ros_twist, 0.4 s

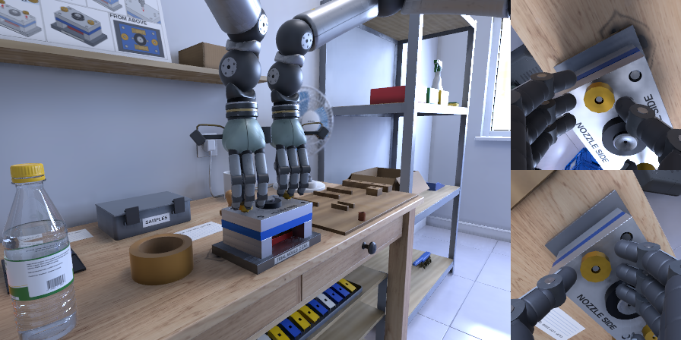R 513 -9 882, -5 4 -100, -84 54 6, 35, tips 0 -27 145, 23 25 147, 0 26 147, -23 26 146. L 510 121 882, -5 2 -100, 84 -54 -5, 35, tips 0 27 145, 23 -26 146, 0 -26 146, -23 -26 146. Base. Camera 116 492 1017, 69 -70 -15, -71 -70 -2

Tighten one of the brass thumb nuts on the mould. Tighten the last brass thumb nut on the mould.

right_twist: {linear: {x: -0.002, y: 0.003, z: 0.002}, angular: {x: -0.01, y: 0.01, z: 2.16}}
right_gripper: {position: 0.035}
right_thumb: {thumb_x: 0.000, thumb_y: 0.000, thumb_z: 0.000}
right_index: {index_x: 0.000, index_y: 0.000, index_z: 0.000}
right_middle: {middle_x: 0.000, middle_y: 0.000, middle_z: 0.000}
right_ring: {ring_x: 0.000, ring_y: 0.000, ring_z: 0.000}
left_twist: {linear: {x: 0.001, y: 0.000, z: 0.000}, angular: {x: 0.00, y: 0.02, z: 2.16}}
left_gripper: {position: 0.036}
left_thumb: {thumb_x: 0.000, thumb_y: 0.000, thumb_z: 0.000}
left_index: {index_x: 0.000, index_y: 0.000, index_z: 0.000}
left_middle: {middle_x: 0.000, middle_y: 0.000, middle_z: 0.000}
left_ring: {ring_x: 0.000, ring_y: 0.000, ring_z: 0.000}
cmd_vel: {linear: {x: 0.000, y: 0.000}, angular: {z: 0.000}}
